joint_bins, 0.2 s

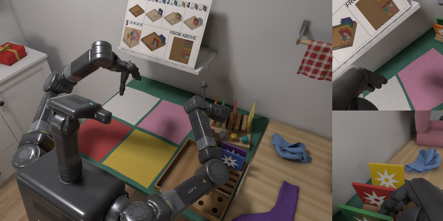R joints 86 21 -59 71 14 -91 126, 766 -210 105, 66 14 -73, 21 -98 0, 2, tips 15 37 124, 23 54 125, 6 54 126, -10 42 56, -22 42 51. L joints 117 29 -57 99 73 -113 61, 514 117 313, 0 0 -100, -100 0 0, 96, tips 15 12 123, 21 -106 124, 4 -106 125, -13 -107 122, -28 -104 102. Torso joints 151. Base. Camera -153 -475 956, 63 40 -67, 51 -86 -3

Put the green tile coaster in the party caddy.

129 128 129 129 129 126 127 0 128 128 128 128 128 128 128 128 128 128 128 128 128 128 128 128 128 128 128 128 128 128 255 128 128 128 128 128 128 128 128 128 128 128 128 128 128 128 128 128 128 128
